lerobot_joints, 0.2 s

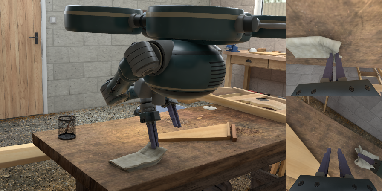R joints 33 61 -53 109 93 -102 34, 160 -226 819, -56 20 -81, -7 96 28, 22. L joints 52 -11 -90 75 75 -97 -99, 147 -57 769, -39 14 -91, -14 -99 -9, 6. Torso joints 524. Camera -660 1008 1253, 62 -75 -20, -77 -64 4
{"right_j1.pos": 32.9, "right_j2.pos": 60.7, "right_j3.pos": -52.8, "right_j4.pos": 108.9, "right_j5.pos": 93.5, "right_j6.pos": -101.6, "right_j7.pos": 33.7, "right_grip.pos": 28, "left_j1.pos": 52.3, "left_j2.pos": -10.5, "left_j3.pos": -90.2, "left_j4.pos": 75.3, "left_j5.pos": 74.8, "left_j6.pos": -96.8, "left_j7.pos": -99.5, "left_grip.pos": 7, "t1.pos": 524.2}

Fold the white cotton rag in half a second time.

{"right_j1.pos": 32.9, "right_j2.pos": 60.6, "right_j3.pos": -52.8, "right_j4.pos": 108.9, "right_j5.pos": 93.4, "right_j6.pos": -101.6, "right_j7.pos": 33.7, "right_grip.pos": 28, "left_j1.pos": 54.0, "left_j2.pos": 0.6, "left_j3.pos": -85.3, "left_j4.pos": 91.5, "left_j5.pos": 78.0, "left_j6.pos": -98.0, "left_j7.pos": -97.6, "left_grip.pos": 0, "t1.pos": 524.2}
